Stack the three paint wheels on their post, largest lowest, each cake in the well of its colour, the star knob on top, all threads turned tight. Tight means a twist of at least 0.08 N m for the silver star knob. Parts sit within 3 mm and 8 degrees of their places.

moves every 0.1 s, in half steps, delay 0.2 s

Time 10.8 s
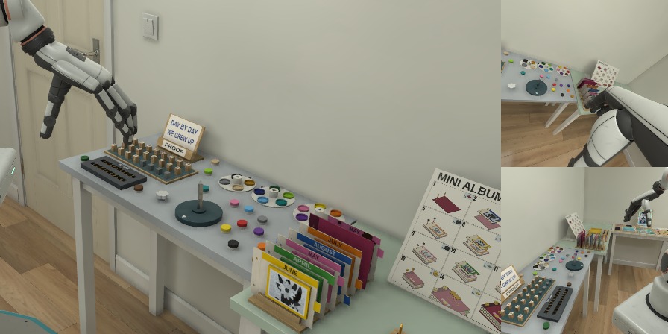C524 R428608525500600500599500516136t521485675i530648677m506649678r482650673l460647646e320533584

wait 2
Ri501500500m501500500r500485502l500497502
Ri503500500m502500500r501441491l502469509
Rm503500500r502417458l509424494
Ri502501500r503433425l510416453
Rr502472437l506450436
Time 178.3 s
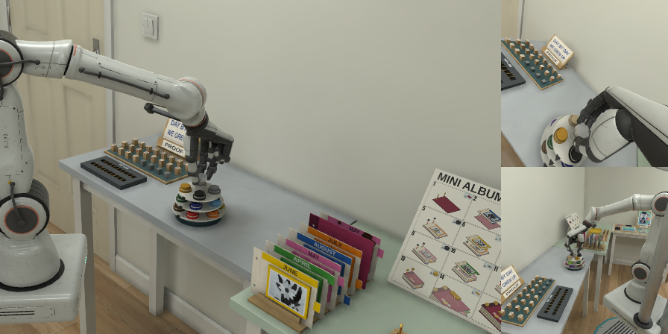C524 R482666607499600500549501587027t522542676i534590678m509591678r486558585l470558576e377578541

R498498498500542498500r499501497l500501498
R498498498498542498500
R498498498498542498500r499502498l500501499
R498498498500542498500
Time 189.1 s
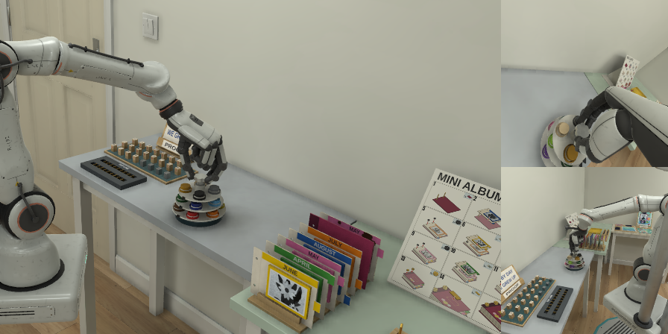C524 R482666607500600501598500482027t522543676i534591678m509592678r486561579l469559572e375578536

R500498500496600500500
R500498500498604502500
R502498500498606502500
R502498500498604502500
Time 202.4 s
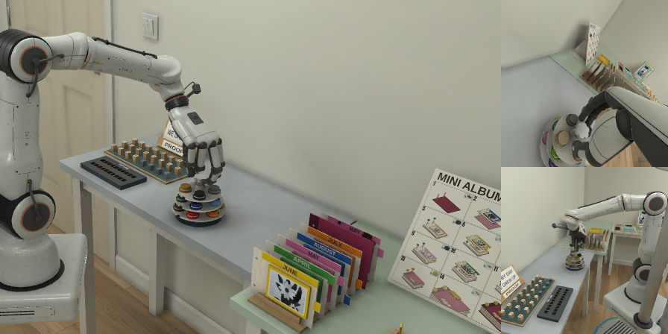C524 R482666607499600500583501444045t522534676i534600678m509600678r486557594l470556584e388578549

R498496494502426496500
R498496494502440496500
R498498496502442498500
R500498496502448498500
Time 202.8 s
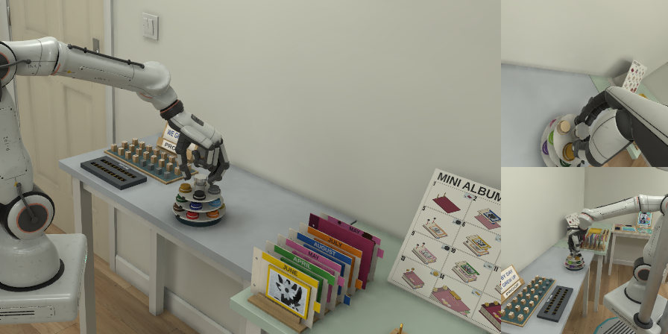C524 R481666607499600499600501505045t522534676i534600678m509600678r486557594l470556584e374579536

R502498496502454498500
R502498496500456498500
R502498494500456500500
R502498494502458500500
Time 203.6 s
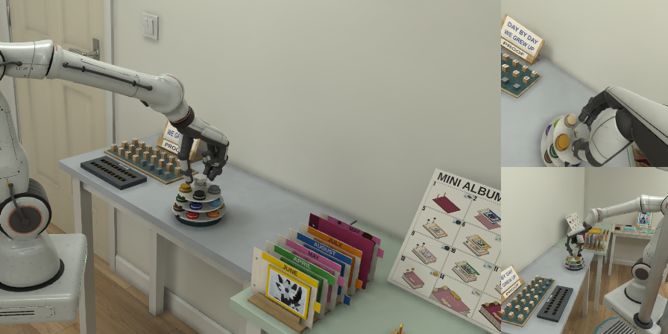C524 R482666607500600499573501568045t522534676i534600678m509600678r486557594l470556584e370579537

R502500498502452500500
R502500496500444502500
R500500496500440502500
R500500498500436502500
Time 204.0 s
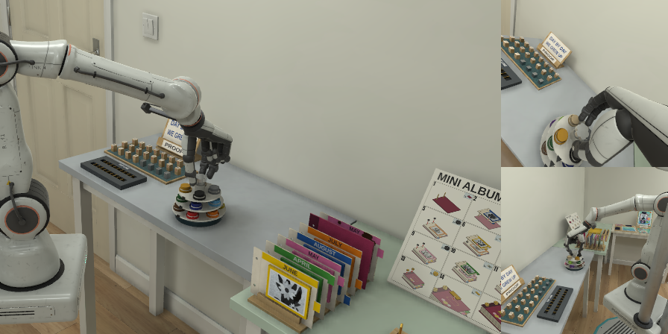C524 R482666607501600500543500590045t522534676i534600678m509600678r486557594l470556584e375578541

R500500498500428502500
R502502496500426502500
R502502496498438502500
R502502498498458504500
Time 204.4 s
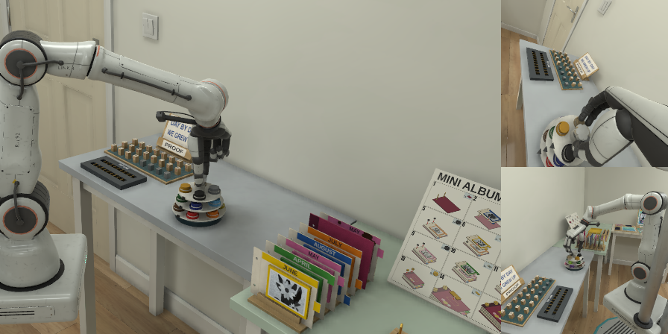C524 R482665607501600500493500600045t522534676i534600678m509600678r486557594l470556584e390578545

R500500498498478504500
hold
hold
R498500496500500500500
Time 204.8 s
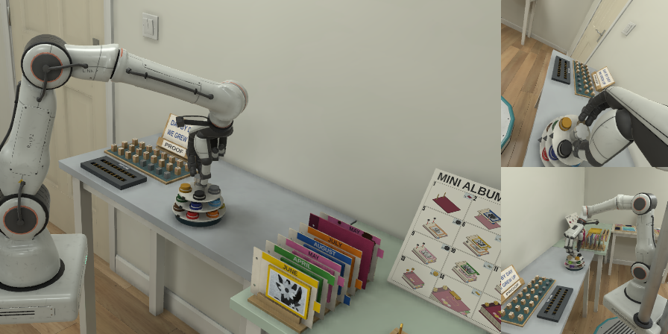C524 R482666607500600500467500594045t522534676i534600678m509600678r486557594l470556584e401580549

hold
hold
R500500498500502500500t500503500i500498500m500496499
R500500498500504500500t500504500i500496500m500494499
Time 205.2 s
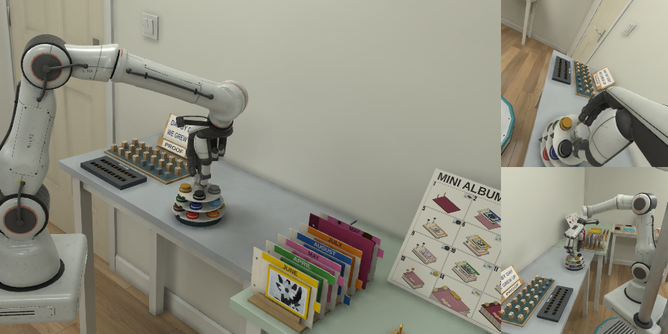C524 R482666606500600500467500594045t522534676i534600678m509600678r486557594l470556584e401580549

R498498498500506500500t500504500i500496500
R498498500500508500500t500503500i500496500m500495500
R498498500500518500500t499503500i500496500m500496500
R498500498500532500500t499503500i500496500m500496500
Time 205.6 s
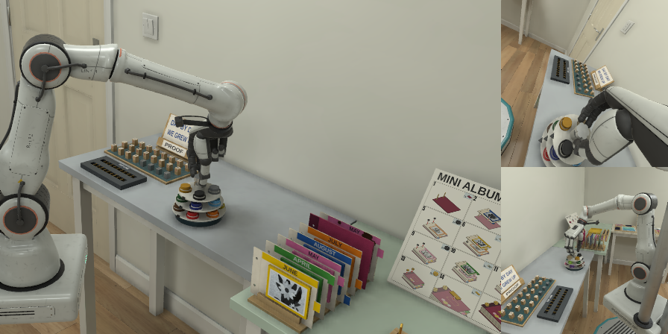C524 R482666606500600500470500595036t522538676i534596678m509594678r486557594l470556584e401580549

R498498496500552498500t500503500i500496500m500501500
R498498498500568498500t500504500i500496500m500501500
R496498498500570498500t500499500i500501500m500499500
R496498498500566496500t501505499i499498499m500495499r500500498l500500499
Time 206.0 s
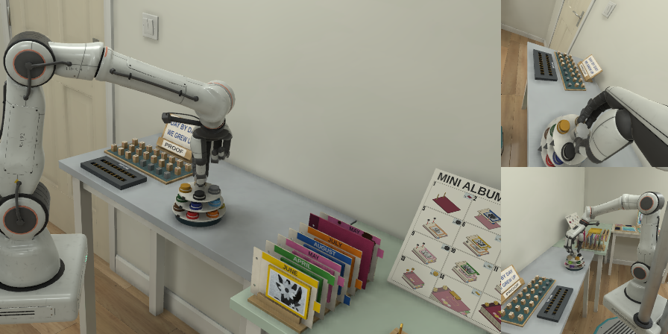C524 R482666606499600499501501600030t521541676i534592678m509593678r486557594l470556584e393578546

R498498498500564496500t502512497i499495498m500493498r500500496l500500496
R498498500502558496500t502515496i499492498m499491497r500500496l501500496
R498498500500548496500t501514496r500500496l501501496
R498498498500544498500r500500496l501501496
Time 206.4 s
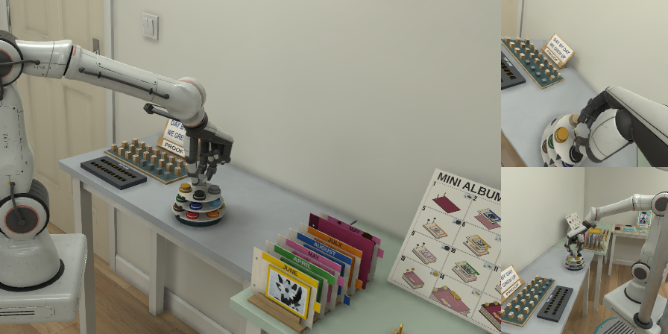C524 R482666607499600500549501587028t522543676i534591678m509592678r486557591l470556582e378578542

R498498498500544498500r500500496
R498498500500544498500r500501496l500501497
R498498500498542498500i499492498m500491497r499501496l500501497
R498498500498542498500
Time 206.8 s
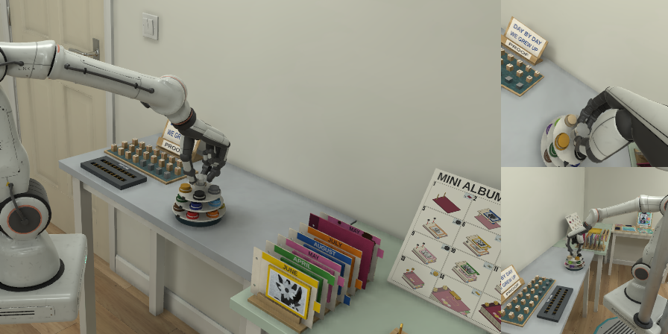C524 R482666607499600500576500565027t522543676i534591678m508592678r486557586l470557577e370579538

R498498500500542498500t500513497r500501496l500501497
R498498500500542500500
R498498500498544500500
R498498500498550500500r499502499l500501499
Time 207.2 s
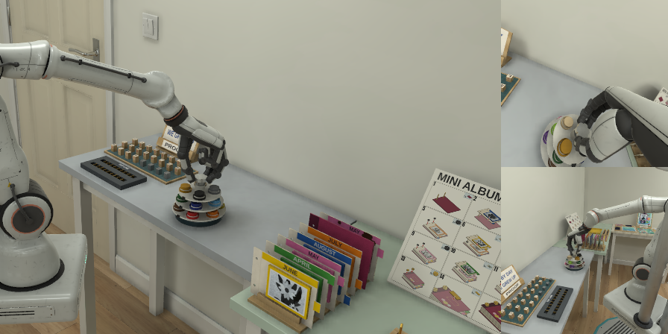C524 R482666607500600501593500538027t521543676i534590678m508592678r486558581l469558573e368579535

R500498500498554500500
R500498500498556500500
R500498500498568500500r500502499
R500498500498586500500
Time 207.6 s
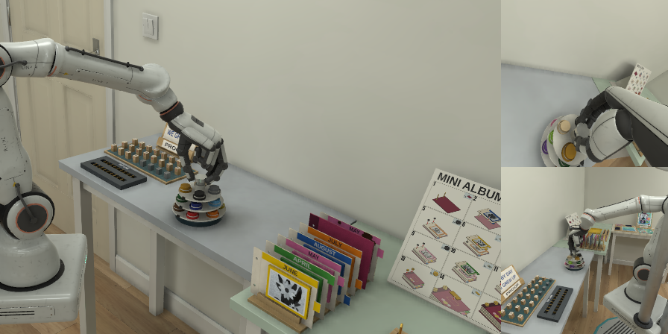C524 R482666607500600501600500499027t521543676i534590678m508592678r486560580l469560572e372579535

R500498500496598500500
R502498500496602500500
R502498500498604502500
R500498500498602502500
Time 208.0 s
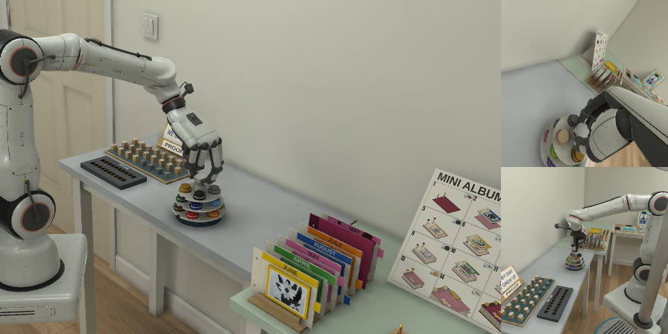C524 R482666607501600501578500438027t521543676i534590678m509591678r486561579l469560572e384578545

R500498498498604502500
R500498498498604502500
R500498498498596504500
R500498498500588504500
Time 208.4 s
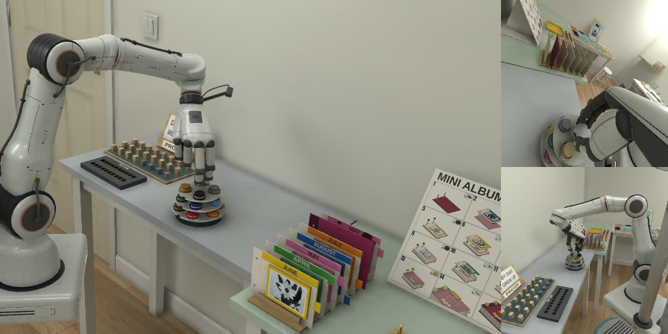C524 R482666607502600500511500401027t521543676i534590678m509591678r486561579l469560572e401582563

R500498498500574502500
R500498498500552502500
R498498498502530502500
R498498498502512500500
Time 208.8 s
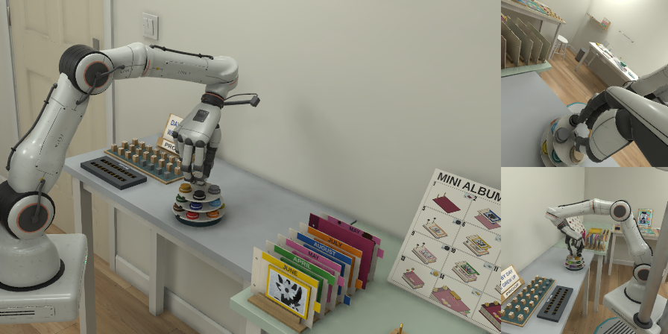C524 R483667607501600499451500413027t521543676i534590678m508591678r486561579l469560572e415589572

Rt500512497i499495499m500493497
Rt499510497
Rt500511497
R498498498500510502500t499509498i499495499m500494498
R498498498500524500500t500510497
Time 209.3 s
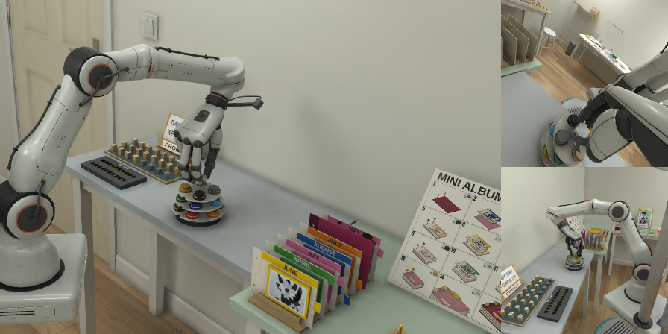C524 R483667607501600500444500417027t521543676i534590678m509592678r486561579l469560572e418590572

R498500498500540500500t500509498
R498498498500554500500
R498498498502558500500
R498500498502550500500i499496499
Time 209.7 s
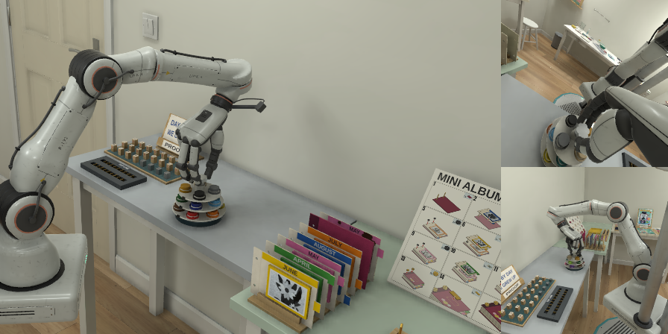C524 R483667607500600499426500432027t520542676i534590678m509592678r486561579l469560572e420591572

R498498498502540500500t502510497m500493497
R498498500502532500500t503512497i498495498m500492497
R498498500502526500500t503514496i498494498m500491496
R498498500502520500500t504514496
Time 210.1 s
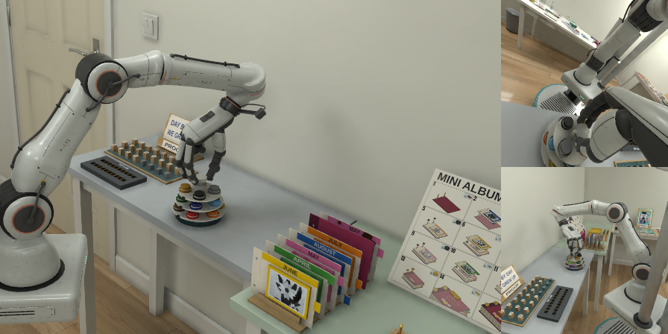C524 R483667607500600499407500462027t519542676i534590678m509592678r486561579l469560572e424593570

R498498500502512500500t506514496m499490496
R498498500
hold
hold
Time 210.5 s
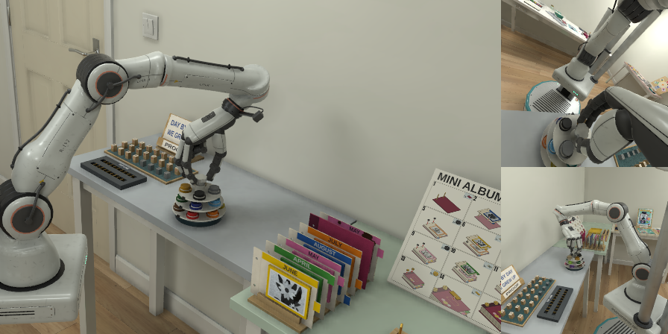C524 R483667607500600499403500474027t518542676i534591678m509592678r486561579l469560572e425593569

Rt504510498i499494499m500495499
Rt501503500i500498500m500498500
Rt500499500i500501500m500501500
Rt500499500
Rt500498499i500502499m500502499
Rt500498500i500502500m500502500
Rt501494500i500507500m500507500r500499502l500499502
R498496498t502489501i500512500m500512500r500498506l501498505
Rm500509500r500495507l502496506
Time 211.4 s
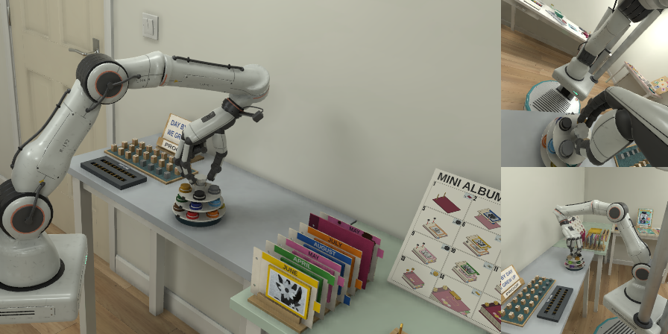C524 R483667607500600500404500474034t518539676i534594678m509594678r486561579l469560572e425593569

Rt502494500r500498508l501498507
Ri499501500r500500505
Rt501499500r500501505l500500504
hold
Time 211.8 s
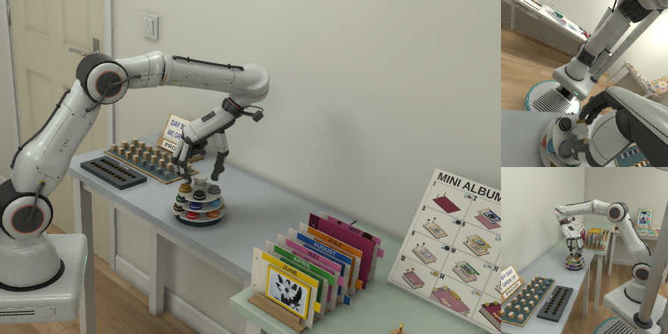C524 R483666607500600500403500474055t521529676i534605678m509605678r486557589l470556580e425592569

Rr500500503l500500502
R498496496r500499502l501500502
hold
R500496498500498500500
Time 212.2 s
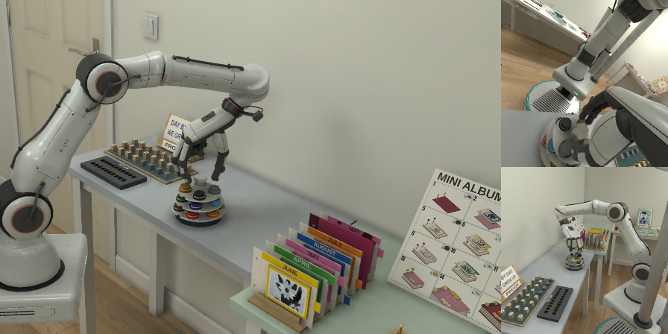C524 R483666607500600500404500474056t521528676i533605678m509605678r486558593l469556583e425592569

R500496498500490500500
R498494498500482500500
R498494498500474500500
R498494498500468500500
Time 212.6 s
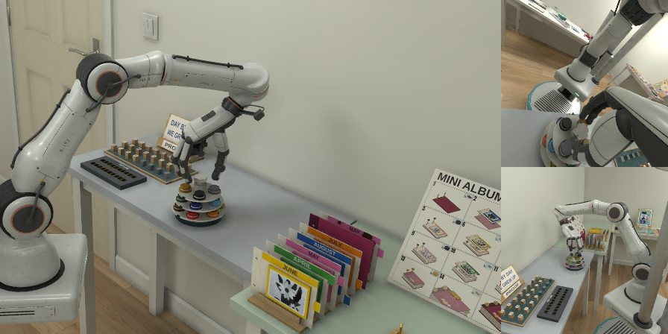C524 R483666607500600500405500469056t521528676i533605678m509605678r486557594l470556584e425593569

R498494498500466500500
R498492498500466500500
R498492498498466500500
R498494498498466500500
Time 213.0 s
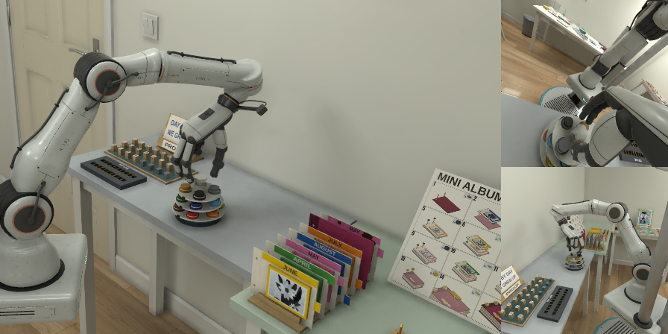C524 R483665607500600500415500447056t521528676i533605678m509605678r486557594l470556584e423592571

R498494500500464500500
R498494498500464500500
R496492496500466500500
R490488493500466498500
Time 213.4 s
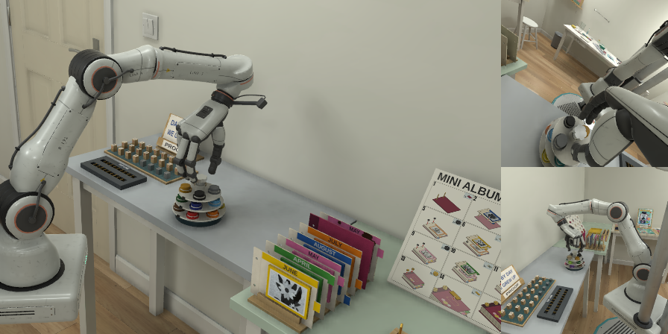C524 R483664607500600500433500426056t521528676i533605678m509605678r486557594l470556584e420591572

R475478483500464498500
R461468476500466500500
R450460473498466500500
R448460471498466500500
